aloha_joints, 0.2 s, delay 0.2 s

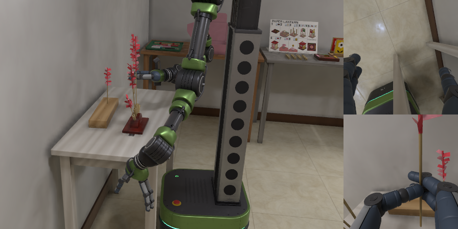R joints -64 -21 110 50 12 47, 388 120 928, 97 25 0, 25 -95 -17, 0, tips 0 22 123, 12 20 146, -12 21 146. L joints 70 18 53 46 -80 66, 325 621 613, 12 2 -99, 86 -51 9, 126, tips 0 75 145, 12 -74 147, -12 -74 147. Torso joints 584. Camera 199 1739 1381, 0 -93 -36, -100 -2 4
[1.221, 0.308, 0.918, 0.803, -1.401, 1.148, 1.00, 0.000, 0.075, 0.145, 0.012, -0.074, 0.147, -0.012, -0.074, 0.147, -1.109, -0.367, 1.911, 0.871, 0.216, 0.826, 0.00, 0.000, 0.022, 0.123, 0.012, 0.020, 0.146, -0.012, 0.021, 0.146, 0.584]

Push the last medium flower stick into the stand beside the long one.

[1.221, 0.306, 0.921, 0.803, -1.402, 1.148, 1.00, 0.000, 0.075, 0.145, 0.012, -0.074, 0.147, -0.012, -0.074, 0.147, -1.247, -0.263, 1.693, 0.430, 0.533, 1.272, 0.00, 0.000, 0.026, 0.121, 0.012, 0.010, 0.143, -0.012, 0.010, 0.144, 0.584]
